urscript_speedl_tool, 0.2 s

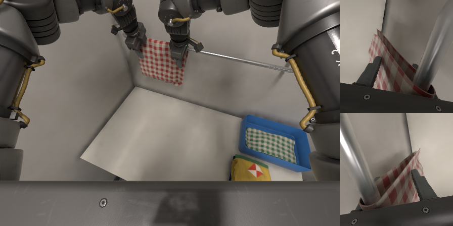R 59 362 559, 15 91 38, -34 41 -84, 56. L -138 362 638, 16 91 39, 34 -42 84, 56. Base. Head 0 56. Camera 760, 0 83 56, 100 0 0

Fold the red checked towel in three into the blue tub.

speedl(in_tool([-0.001, -0.001, 0.003, 0.01, -0.01, 0.00]), a=5) # right
rq_move(126) # right
speedl(in_tool([0.003, 0.000, 0.007, 0.02, 0.00, 0.00]), a=5) # left
rq_move(132) # left
set_base([0.000, 0.000, 0.00])
set_head([0.00, 0.00])
